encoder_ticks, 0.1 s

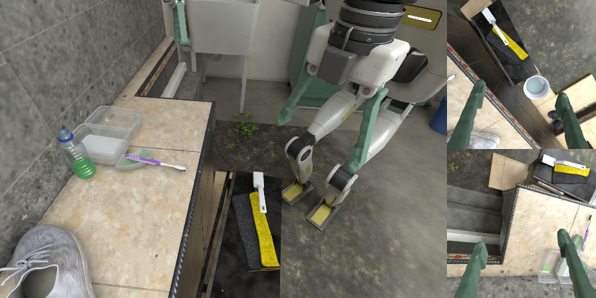R joints 31 109 12 112 -72 27 143, 489 -527 903, 14 22 -96, 35 90 26, 124. L joints 163 11 -113 85 -78 35 161, 626 116 955, 0 0 -100, 0 100 0, 124. Torso joints 248. Camera 933 228 1200, -48 -53 -70, -77 64 3
2403,3289,2182,3317,1224,2353,3671,124,3899,2173,761,3015,1166,2445,3880,124,248

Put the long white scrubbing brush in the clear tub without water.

2465,3245,2123,3322,1225,2351,3675,124,3900,2172,762,3015,1165,2445,3880,124,248
